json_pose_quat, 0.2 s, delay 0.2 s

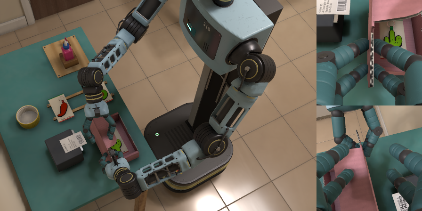R 541 69 216, 20 68 -71, 96 -29 0, 47, tips 19 -31 131, 19 31 131, -19 31 131, -19 -29 132. L 542 126 129, -3 -77 -64, -100 3 0, 0, tips 18 8 130, 19 -7 131, -19 -8 131, -19 8 131. Base. Camera 757 658 1574, -30 -39 -87, -86 51 7
{"right": {"position": [0.541, 0.069, 0.216], "rotation": [0.229, -0.741, -0.552, -0.307], "gripper": 0.047, "thumb": [0.019, -0.031, 0.131], "index": [0.019, 0.031, 0.131], "middle": [-0.019, 0.031, 0.131], "ring": [-0.019, -0.029, 0.132]}, "left": {"position": [0.542, 0.126, 0.129], "rotation": [0.306, 0.630, -0.651, 0.294], "gripper": 0.000, "thumb": [0.018, 0.008, 0.130], "index": [0.019, -0.007, 0.131], "middle": [-0.019, -0.008, 0.131], "ring": [-0.019, 0.008, 0.131]}, "base": [0.000, 0.000, 0.000]}

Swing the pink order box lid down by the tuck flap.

{"right": {"position": [0.545, 0.026, 0.239], "rotation": [0.229, -0.799, -0.478, -0.284], "gripper": 0.048, "thumb": [0.019, -0.032, 0.131], "index": [0.019, 0.032, 0.131], "middle": [-0.019, 0.032, 0.131], "ring": [-0.019, -0.031, 0.132]}, "left": {"position": [0.542, 0.129, 0.131], "rotation": [0.307, 0.630, -0.651, 0.293], "gripper": 0.046, "thumb": [0.018, 0.034, 0.131], "index": [0.019, -0.033, 0.131], "middle": [-0.019, -0.034, 0.131], "ring": [-0.019, 0.034, 0.131]}}
